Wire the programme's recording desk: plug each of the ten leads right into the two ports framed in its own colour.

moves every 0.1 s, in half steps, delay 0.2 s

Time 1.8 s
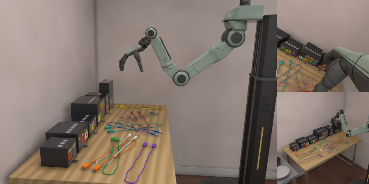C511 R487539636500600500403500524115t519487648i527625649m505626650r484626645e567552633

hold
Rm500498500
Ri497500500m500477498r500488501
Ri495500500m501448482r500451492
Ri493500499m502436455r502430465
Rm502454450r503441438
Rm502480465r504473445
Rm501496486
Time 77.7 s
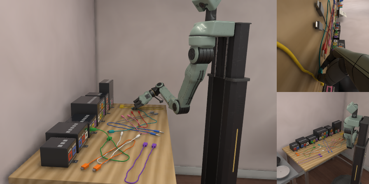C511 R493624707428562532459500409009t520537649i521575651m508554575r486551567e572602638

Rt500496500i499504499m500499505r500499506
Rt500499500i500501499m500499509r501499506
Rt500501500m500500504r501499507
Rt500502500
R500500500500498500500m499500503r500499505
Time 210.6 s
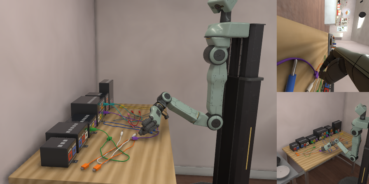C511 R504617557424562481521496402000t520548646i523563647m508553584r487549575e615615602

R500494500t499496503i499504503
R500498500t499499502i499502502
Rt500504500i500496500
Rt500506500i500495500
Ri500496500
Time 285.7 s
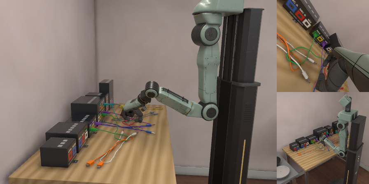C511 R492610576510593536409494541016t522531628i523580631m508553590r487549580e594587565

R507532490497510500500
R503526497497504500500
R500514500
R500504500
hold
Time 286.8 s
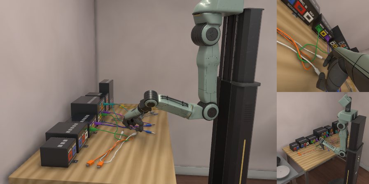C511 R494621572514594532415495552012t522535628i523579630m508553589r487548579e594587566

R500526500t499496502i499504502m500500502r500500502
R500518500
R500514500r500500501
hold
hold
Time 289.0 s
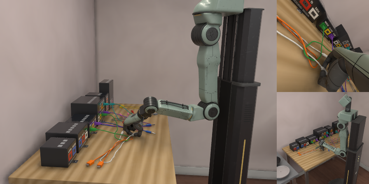C511 R493629572513594532414495551000t522542627i525569629m508552583r487549574e596587566

R500484500t500502499i500497499m500500496r500501497
R500478500m500501497r500501497
R500474500r500501498
R500474500m500502499r500502498
R500476500
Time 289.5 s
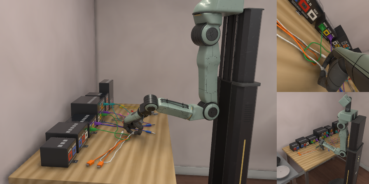C511 R494624572513594532414495551000t522541628i524569630m508553578r487550569e595587566

R500480500
R500484500
R500490500
R500494500
R500498500
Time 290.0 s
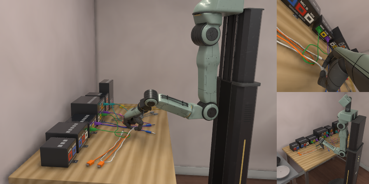C511 R494619572513594532414495551001t522541628i524569630m508554577r487552568e594587566

hold
hold
R499482501500496500500t501504498i501495498
R497466500500492500500t501505498m500500499
R492468500501480499500t501506498i501494498
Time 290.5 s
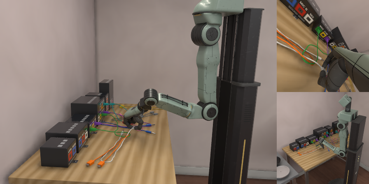C511 R493618572514594532414495550001t522541628i524569630m508554577r487552568e593587566

R484478501501466496500
R480486503501458496500i501494497
R477492503501452496500t501508497i501493496
R477494500501450496500t501509496i501492495
R476494496501450499500t502510495i502491495
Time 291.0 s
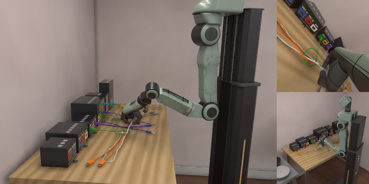C511 R489611572506593536403497524001t522541628i525568630m508554576r487552568e594587565

R475494492500448500500t502512495i502489495
R475494486500448500500t502513494i502488494
R473494482500450500500
R473496479500450500500
R470496476497448500500
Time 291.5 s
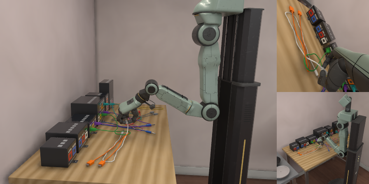C511 R482610570490592537403500475000t522542628i524568630m508554576r487552568e595587563

R470496473497448500500
R469496469497450500500
R469496463497450500500
R467496459497450500500
R465496456497450500500
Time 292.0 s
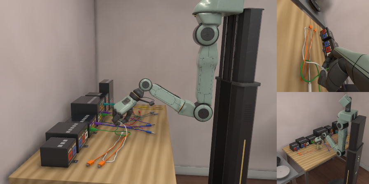C511 R472608561473593525430499428000t522542628i524568630m508554576r487552568e583588563

R462496451496448501500
R462498448494450500500
R462498451496454499500
R462500453497458500500
R463504460497466500500
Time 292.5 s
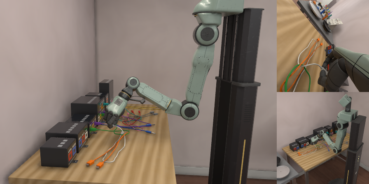C511 R462608548465593509467497406000t522542628i524568630m508554576r487552568e569587564

R466508472497474500500
R472512486497486500500
R479514496
R489508500
Rt502510496i502490494r500500499
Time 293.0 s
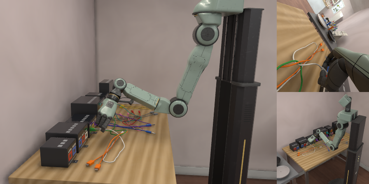C511 R453610539464593499491495401000t522542628i524568630m508554576r487552568e553583565

Rt501506497i501493496m500500499
Rt501505498i501495497
hold
R500502500
R496510504m500500501
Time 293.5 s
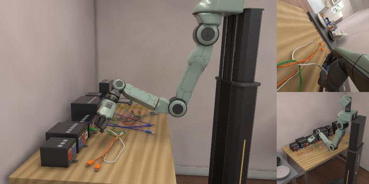C511 R452610539463593498491495401000t522541628i525568630m508554575r487552567e552583565

R492518509500502500500
R487526513
R483530514500504497500
R480528514
R479524513500502500500i501494497
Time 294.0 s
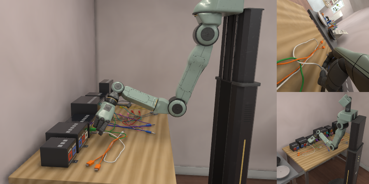C511 R450615541464593499490495401000t522541628i525568630m508554576r487552567e552583566

R479516510500502500500
R480506506i501495497
R486502503
R492500500
R496500499
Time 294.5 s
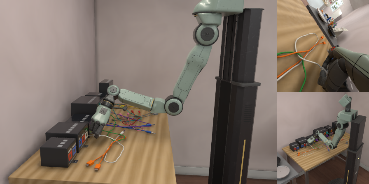C511 R444620544465594499488495401000t522541628i525568630m508554576r487552567e548581567

hold
R500500500
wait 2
R500498500500502503500
R499498501
R497500500501502501500
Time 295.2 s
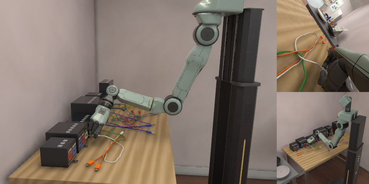C511 R443620544465594499488495401000t522541628i525568630m508554576r487552567e546581567

R494500500
R494500500
R494500500
R493500501
R490500501
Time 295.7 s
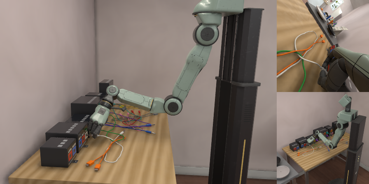C511 R442620544464593500486495401000t522541628i525568630m508554576r487552567e547581567

hold
R497498500
R500498500
hold
R500500500t502507497i501494497
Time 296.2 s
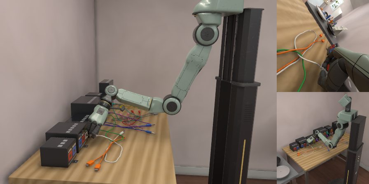C511 R440620544464593500486495401001t522541628i525568630m508554576r487552567e545580567

R497500500501500504500t502509496i502492496r500500501
R496500501503502511500t502510496i502491496
R497500500503502517500
R500500500503502520500
R499498501503502523500i501490495r500500499
R499500501504500524500
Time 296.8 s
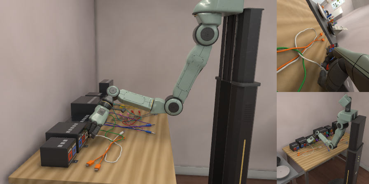C511 R439620545455589502486496401000t522542628i525568631m508554576r487552568e550582566

R497498500503500525500
R496498501501502524500t502512495i502488493
R494500503501502521500t503514493i503486491
R493500501501502518500t503516492i504484490
R489498503t503518491i504482488
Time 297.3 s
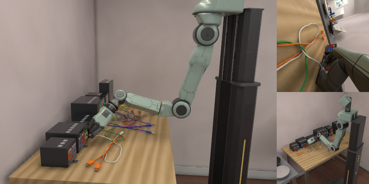C511 R438619545437577505486495401000t522542628i524569631m508554576r487552567e560585565

R486498503501500504500t503520490i504480487
R484500504t504521489i505479486
R483500503t503521489
R480498503t503520489
R476498504
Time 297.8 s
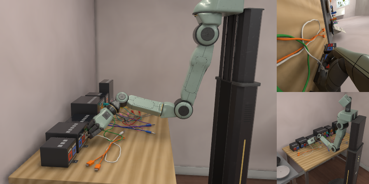C511 R436619545432573506487495401000t523542628i525568631m508554576r487552567e560585565

R476498504
R482498504
R486498503
hold
R486496503
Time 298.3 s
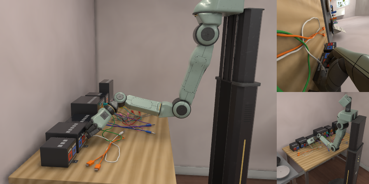C511 R433619545431573505487495401000t523542628i524568631m508554576r487552567e558584565

R487496504
R492496503
R496496501
R499496501
R501496501
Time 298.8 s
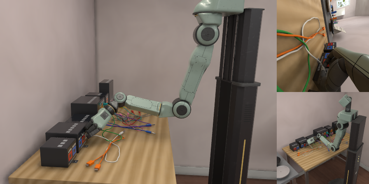C511 R433619545431572505487495401000t523542628i524568631m508554576r487552567e558584565

hold
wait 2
Rt501511495i502489494
Rt500499500i500499500
Ri500501500
Rt500499500
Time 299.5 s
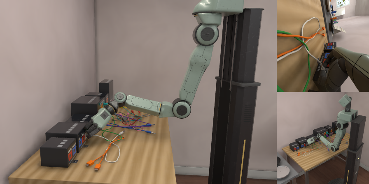C511 R433619545432573506487495401000t522542628i524569632m508554576r487552567e558584565

Ri500501500
Rt500499500i500501500
Rt500495499i499505499m500500501r500500501
Rt500491502i499510499m500499506r500499503
Rt500494500i499507499m500498509r500497509
Rt500498500i500503499m500498509r500496510
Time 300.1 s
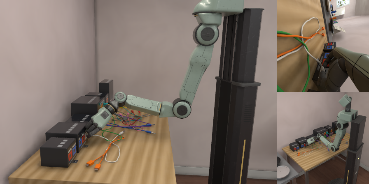C511 R434619545431572506486495401007t522538628i524573631m508554577r487552567e558584565

R507492499t500502499i500499500m500500507r500499512
R518476499500502497500r500501510
R531468503499510496500m500501503r500501505
R544464510499526496500r500500499
R548470517497540492500r500500497
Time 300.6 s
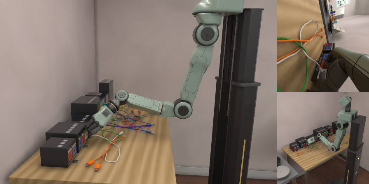C511 R438614545433574508483495402011t522535628i523578631m508553588r487549583e562585565

R545482523497550489500r500500497
R540492528497556489500
R535496530494558489500
R535496530493558490500
R534498531491556492500
